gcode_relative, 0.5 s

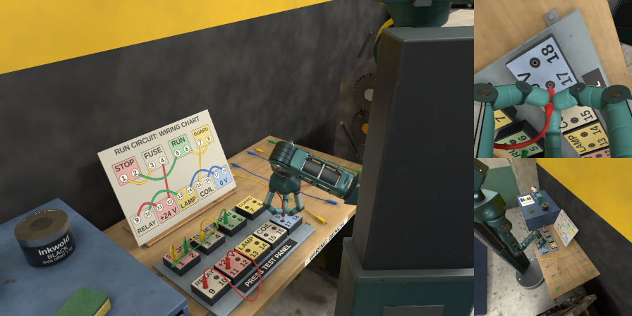R 229 207 73, 0 1 -100, -98 19 0, 7, tips 0 -14 136, 7 4 133, -12 7 135. Base. Camera -655 310 757, 87 3 -48, 1 -100 -4

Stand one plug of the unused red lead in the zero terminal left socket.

G91 G1 X-0.5 Y1.7 Z-9.2 A0.0 B0.0 C0.0 S0.0
